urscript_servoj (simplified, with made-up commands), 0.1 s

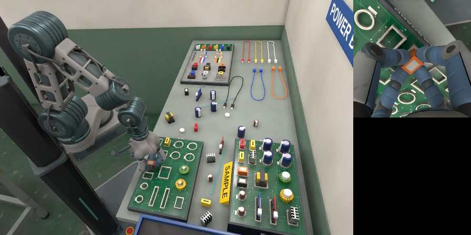R joints 129 -78 7 144 -2 28 -85, 113 -308 852, 2 1 -100, 82 57 3, 16, tips 0 -17 156, 22 0 157, 0 18 157, -22 0 157. Torso joints 581. Base. Camera -81 -801 1531, 42 60 -68, 75 -65 -12
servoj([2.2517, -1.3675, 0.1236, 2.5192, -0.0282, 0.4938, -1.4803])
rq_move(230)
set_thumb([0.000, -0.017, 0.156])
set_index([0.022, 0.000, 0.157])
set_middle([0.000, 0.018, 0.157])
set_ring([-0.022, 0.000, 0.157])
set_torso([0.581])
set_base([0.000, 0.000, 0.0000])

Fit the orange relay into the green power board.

servoj([2.2515, -1.3704, 0.0957, 2.5202, -0.0278, 0.5194, -1.4771])
rq_move(216)
set_thumb([0.000, -0.024, 0.156])
set_index([0.028, 0.000, 0.157])
set_middle([0.000, 0.025, 0.157])
set_ring([-0.028, 0.000, 0.157])
set_base([0.000, 0.000, -0.0003])
